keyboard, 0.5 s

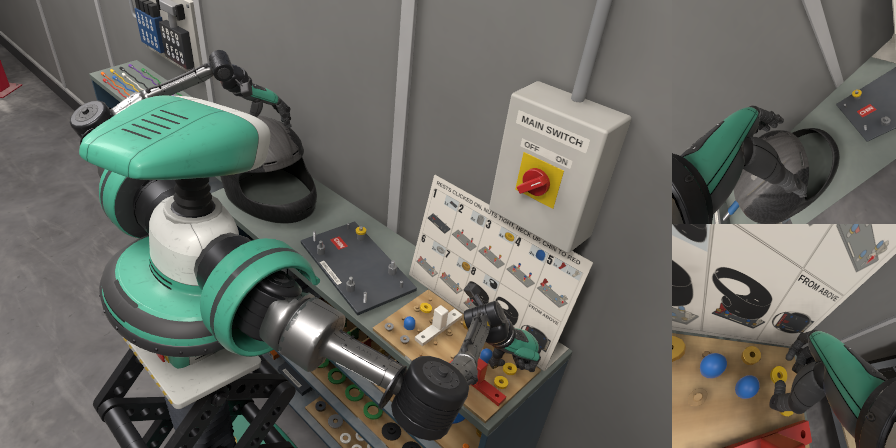R 390 1069 839, -1 100 0, 98 1 21, 21, tips 17 22 107, 17 72 108, 6 44 74, -10 40 66, -22 39 59. L -185 784 1400, -1 100 0, -86 -1 -51, 96, tips 15 12 123, 21 -106 124, 4 -106 125, -13 -107 122, -28 -104 102. Base. Camera 1095, 0 62 78, 100 0 0

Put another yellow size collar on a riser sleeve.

R> a1 f21 s6
